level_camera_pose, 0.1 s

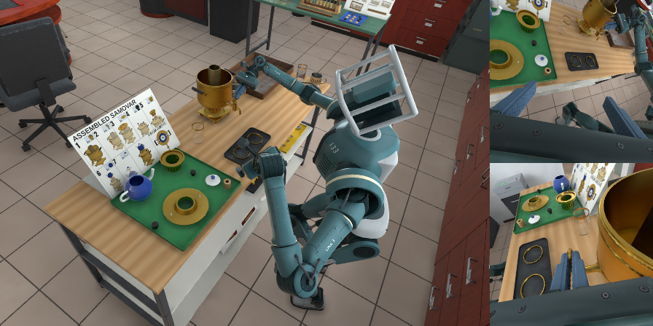R 18 876 1305, -53 53 -66, -78 0 63, 5. L 81 714 703, -13 66 74, 81 -36 47, 110. Base. Camera 1056, 5 72 69, 100 -7 0
R505719576447553434422500563005 L520678426487566574581464547110 B500500500

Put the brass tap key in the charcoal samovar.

R505722576447553434422500563000
